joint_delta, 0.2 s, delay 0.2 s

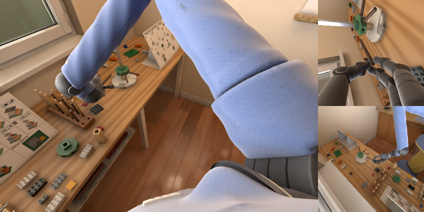R joints 109 3 -128 112 -76 -49 39, 835 34 147, 85 -9 -52, -50 18 -85, 0, tips 0 -11 175, 15 13 178, -15 2 175. Torso joints 585. Base. Camera 127 -32 687, 59 -26 -76, -40 -91 0

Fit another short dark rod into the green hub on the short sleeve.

R470523476464537474444500t500510496i500484493m500498498 B500500500
